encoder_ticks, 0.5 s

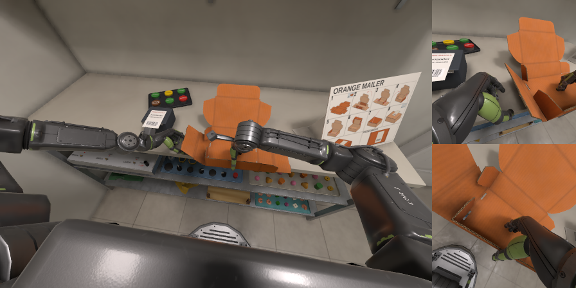R joints 65 24 -82 112 49 -93 83, 392 -21 892, -30 1 -95, 95 2 -30, 72, tips 17 15 128, 20 105 124, 2 101 123, -12 107 121, -28 104 102. L joints 104 65 -146 114 135 10 6, 437 201 897, 1 -69 -72, -100 -2 1, 29, tips 14 -16 124, 15 -77 125, 6 -44 74, -10 -40 66, -22 -39 59. Torso joints 450. Base. Head 8 54. Camera 90 12 1410, 59 8 -80, 14 -99 0
2787,2320,1118,3323,2604,988,2990,72,17,15,128,20,105,124,2,101,123,-12,107,121,-28,104,102,3229,2787,389,3350,3582,2162,2112,29,14,-16,124,15,-77,125,6,-44,74,-10,-40,66,-22,-39,59,450,0,0,2048,2140,2658

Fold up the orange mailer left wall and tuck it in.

2775,2315,1113,3287,2637,996,2967,73,17,16,128,21,106,124,3,103,124,-12,107,122,-28,104,103,3030,2790,650,3264,3470,2050,2158,29,15,-16,124,15,-77,125,6,-44,74,-10,-40,66,-22,-40,59,449,0,0,2048,2140,2658
